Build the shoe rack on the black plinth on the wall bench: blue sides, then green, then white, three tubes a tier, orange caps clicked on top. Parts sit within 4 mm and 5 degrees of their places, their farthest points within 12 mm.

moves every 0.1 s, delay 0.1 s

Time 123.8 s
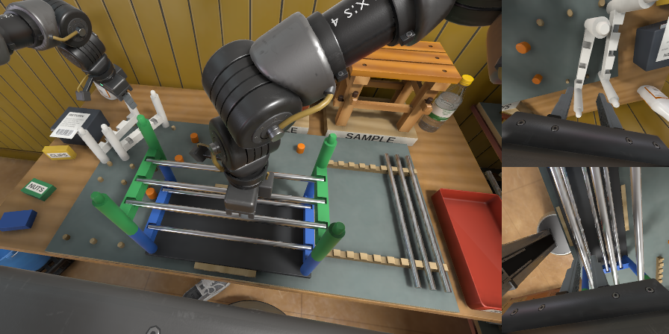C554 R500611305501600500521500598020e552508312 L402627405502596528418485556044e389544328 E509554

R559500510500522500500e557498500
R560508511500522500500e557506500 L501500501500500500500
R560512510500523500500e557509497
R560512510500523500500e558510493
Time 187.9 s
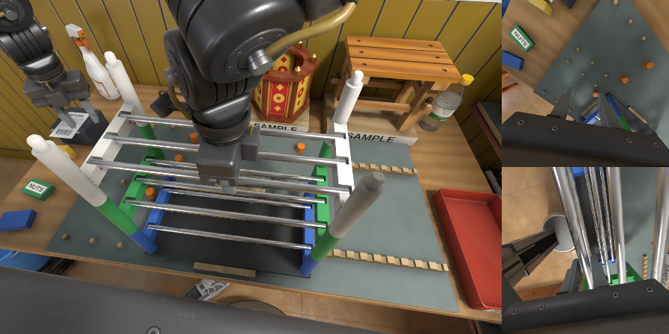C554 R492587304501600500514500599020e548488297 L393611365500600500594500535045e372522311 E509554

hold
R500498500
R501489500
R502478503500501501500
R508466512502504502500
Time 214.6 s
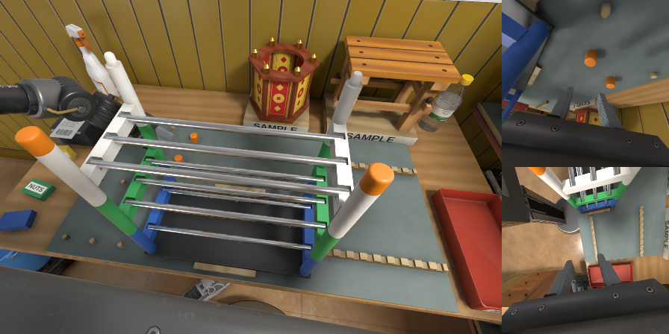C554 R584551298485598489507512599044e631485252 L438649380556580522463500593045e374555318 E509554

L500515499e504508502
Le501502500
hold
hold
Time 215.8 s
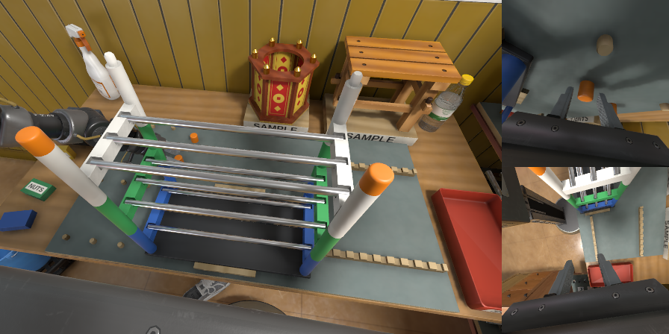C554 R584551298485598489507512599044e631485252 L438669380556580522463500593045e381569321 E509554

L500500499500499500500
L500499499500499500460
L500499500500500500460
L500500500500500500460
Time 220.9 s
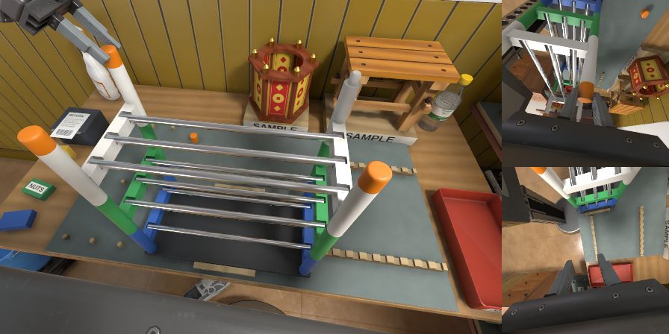C554 R584551298485598489507512599044e631485252 L440557352560579488521499598027e369509301 E509554

L499512500499500501500
L498506500
L498500500
L498498500
L499497500
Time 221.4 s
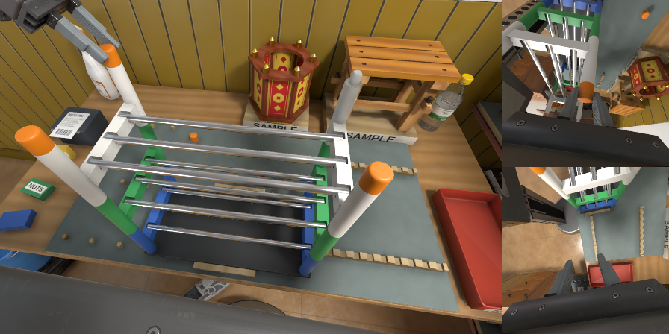C554 R584551298485598489507512599044e631485252 L439556352559579487521500598027e370508301 E509554

hold
hold
hold
hold
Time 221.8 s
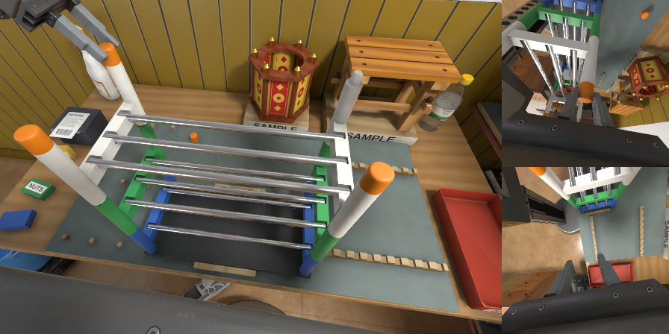C554 R584551298485598489507512599044e631485252 L439556352559579488521499598027e370508301 E509554

L500502500
L500504500499500500518
hold
hold
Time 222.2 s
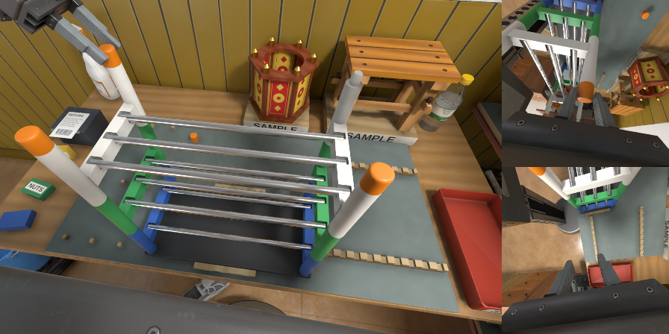C554 R584551298485598489507512599044e631485252 L440557352559579487521500598038e370508301 E509554

hold
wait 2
L499499500
L500490500
L500479501501499500500
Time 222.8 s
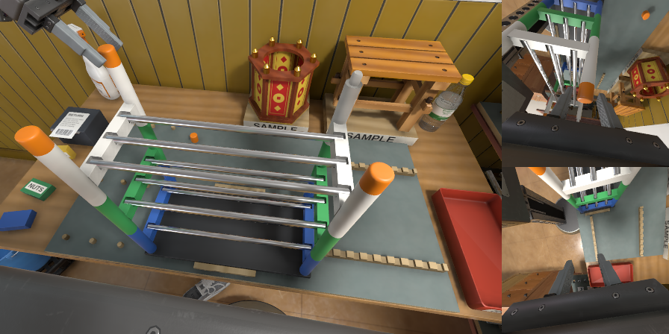C554 R584551298485598489507512599044e631485252 L439557352559579487521500598045e370508301 E509554

L502468506501496501500e511479496
L503465514501491502500
L506481526502484502500
L507504538504478501500
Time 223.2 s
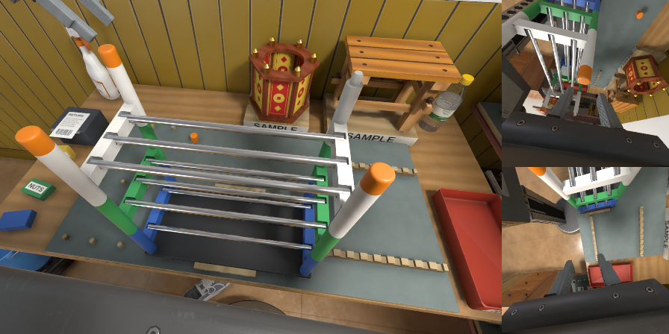C554 R584551298485598489507512599044e631485252 L440545355559580492515500599045e375501300 E509554

L506527545504474499500
L505541548504472497500
L505547548505472495500e489533511
L506546546505472493500e492531511
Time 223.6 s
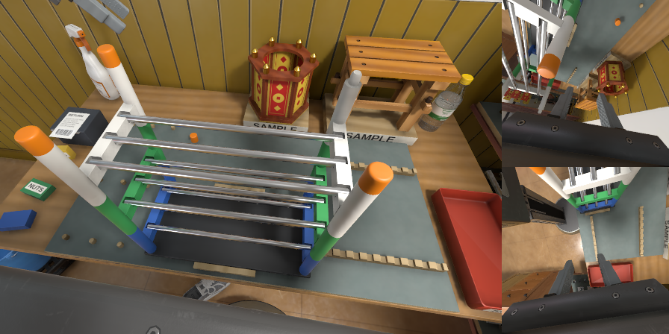C554 R584551298485598489507512599044e631485252 L443553372558580516480495598045e373509304 E509554

L508545545505473491500
L508546544506474490500
L506548542506476489500
L504551537505479489500
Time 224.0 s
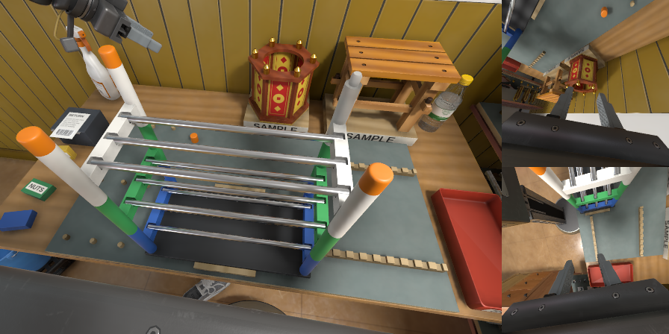C554 R584551298485598489507512599044e631485252 L446573392555572543444493582045e371523310 E509554

L503555531505483490500e503538513
L503557523504487491500e505536512
L502560515503491493500e506536511
L501562508502495496500
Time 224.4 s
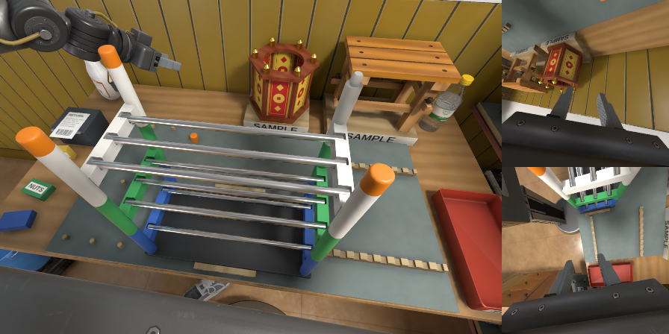C554 R584551298485598489507512599044e631485251 L448595405551561561424498565045e373538316 E509554

L500564503
L500564500501499499500
L499565499e511536507
L499563499e513535506
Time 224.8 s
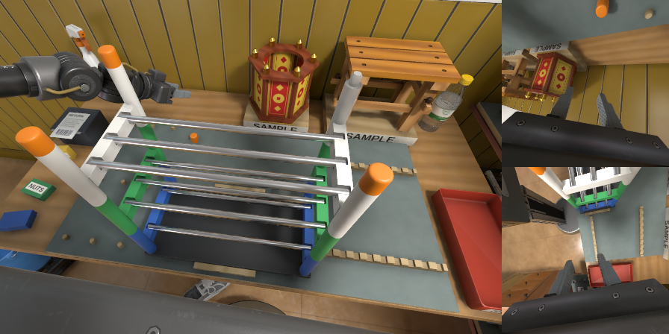C554 R584551298485598489507512599044e631485252 L448621408550558564421500562045e376554320 E509554

L501562499e516537506
L501558499e518536506
L500546498
L499530499
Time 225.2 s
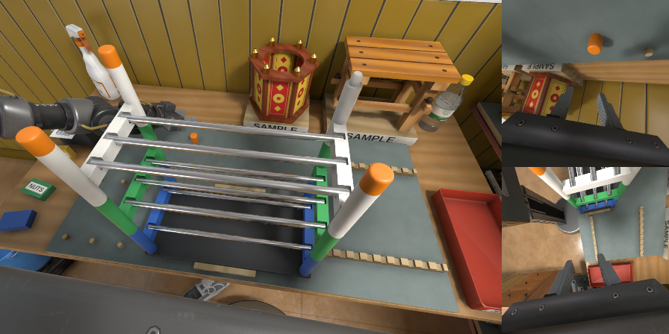C554 R584551298485598489507512599044e631485252 L448647408550558564421500562045e383568323 E509554

L499515499
hold
hold
hold
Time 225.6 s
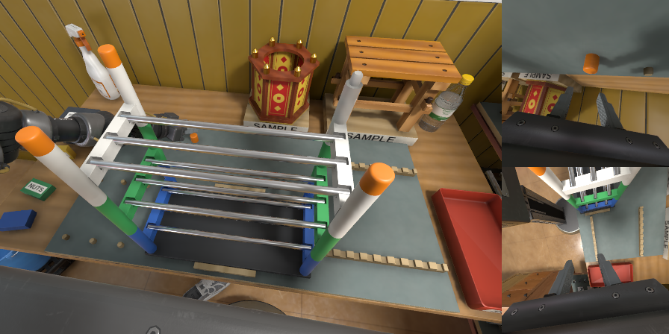C554 R584551298485598489507512599044e631485252 L448655407550558564421500561045e386574323 E509554

hold
hold
L500508500
L500517500
L500524499
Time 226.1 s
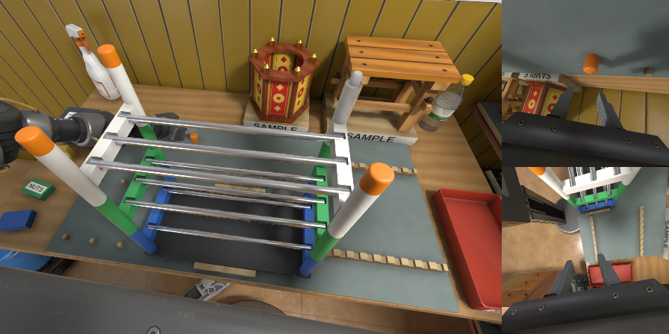C554 R584551298485598489507512599044e631485252 L448656408550558564421500561045e386575323 E509554

L499525500500500501500
L500524500
L500519500
L500511500
